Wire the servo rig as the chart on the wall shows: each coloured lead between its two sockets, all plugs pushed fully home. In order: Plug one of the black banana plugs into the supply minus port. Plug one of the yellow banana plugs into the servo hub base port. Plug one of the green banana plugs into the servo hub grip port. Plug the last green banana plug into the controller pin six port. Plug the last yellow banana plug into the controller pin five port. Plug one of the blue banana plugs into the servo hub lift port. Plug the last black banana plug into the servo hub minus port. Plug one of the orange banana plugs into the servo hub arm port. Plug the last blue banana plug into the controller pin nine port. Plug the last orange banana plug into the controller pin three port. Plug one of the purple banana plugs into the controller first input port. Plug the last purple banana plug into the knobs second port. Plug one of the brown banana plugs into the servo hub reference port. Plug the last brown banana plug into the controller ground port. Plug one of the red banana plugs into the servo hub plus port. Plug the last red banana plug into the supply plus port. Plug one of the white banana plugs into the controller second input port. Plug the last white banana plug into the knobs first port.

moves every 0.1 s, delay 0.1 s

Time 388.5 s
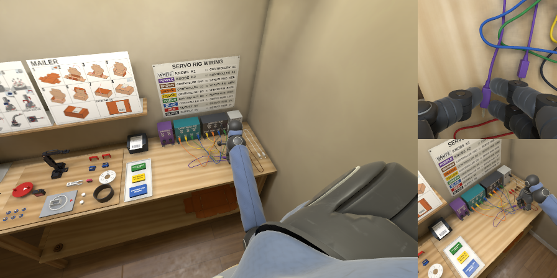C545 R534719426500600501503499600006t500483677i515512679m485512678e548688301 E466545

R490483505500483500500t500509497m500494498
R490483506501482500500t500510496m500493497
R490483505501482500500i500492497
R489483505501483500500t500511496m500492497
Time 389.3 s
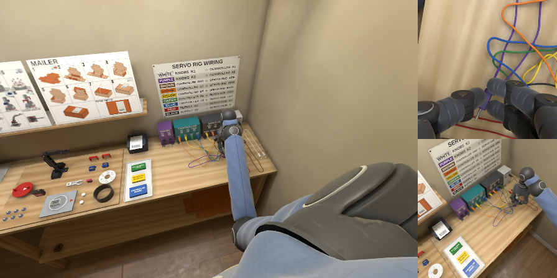C545 R524706433499600503451497587000t500490675i515507677m485507677e537685309 E466545

R475496508500484499500t500503499m500497499
R474496508500485500500t500504499i500497499
R474497507500485500500i500497499m500497499
R475496507500485500500
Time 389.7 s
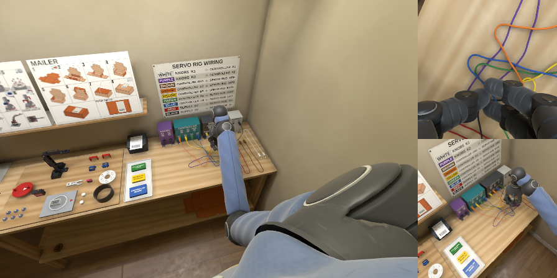C545 R513705437499600502432498573000t500492675i515505677m485505676e531682314 E466545

R485497503500491500500t500504498i500496499m500496499
R495498500t500499500i500499500m500499500
Rt500499501i500500501m500500501
R500498498500500500500
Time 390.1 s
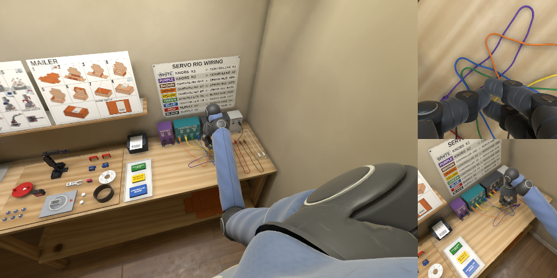C545 R507704439500600502422499562000t500492675i515505677m485505677e528681316 E466545

Rt500498500i500502500m500503500
Rt500493500i500508500m500508500
Rt500489501i500513501m500513501
R500498499t500490501i500513501m500512501
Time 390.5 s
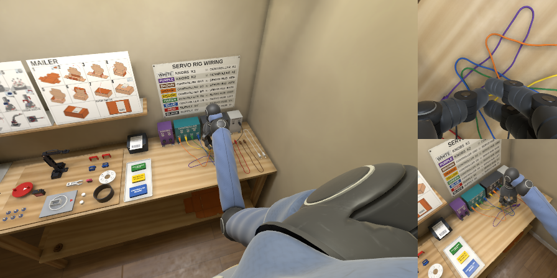C545 R507704439500600502422499562000t500489676i515507677m485508677e528681317 E466545

hold
hold
hold
hold
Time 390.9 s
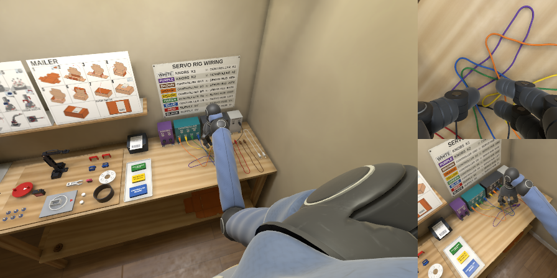C545 R507704439500600502422499562018t500479677i515520678m485519678e528681317 E466545

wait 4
R500497499
R500496499
R501490498500501500500
R504483496500502500500
R508482496500504500500e519500506
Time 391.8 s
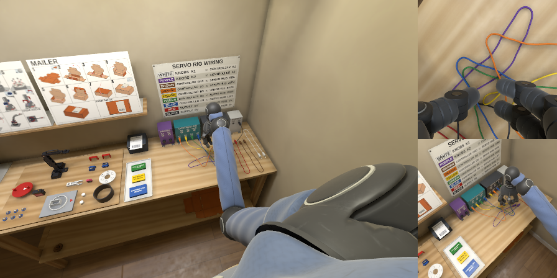C545 R507701439500600502423499563018t500479677i515520678m485519678e527681317 E466545

R519494497500510500500e529502505
R531508500500515500500e525503500
R535515500499518500500
R535515499499518500500
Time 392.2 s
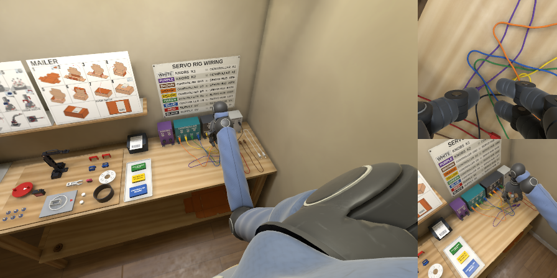C545 R517701438500600502435499576018t500479677i515520678m485519678e536682318 E466545

R533515499500518500500
R534516499500518500500
R534515499500518500500
R533514499500517499500
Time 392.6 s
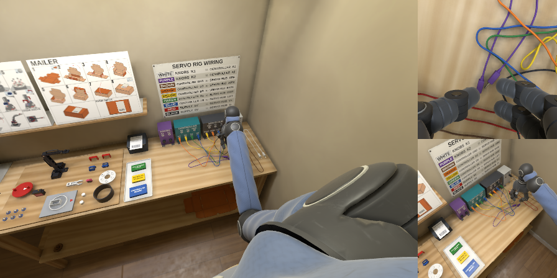C545 R533709439499600501458499591018t500479677i515520678m485519678e544683315 E466545

R526512499500513499500
R517507499500509500500
R508502499
R502499499500501499500
